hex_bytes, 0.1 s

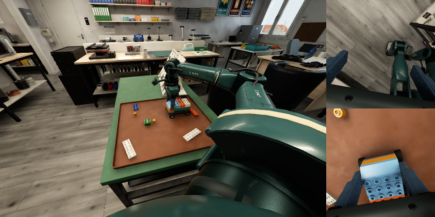R 42 357 521, 0 100 0, -25 0 97, 62. L -407 275 -141, 0 100 1, 71 -1 70, 110. Base. Head -44 37. Camera 1297, 0 60 80, 100 0 0

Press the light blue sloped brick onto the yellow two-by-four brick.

8008017C67F98068014B4800800800800800800000800800800800800
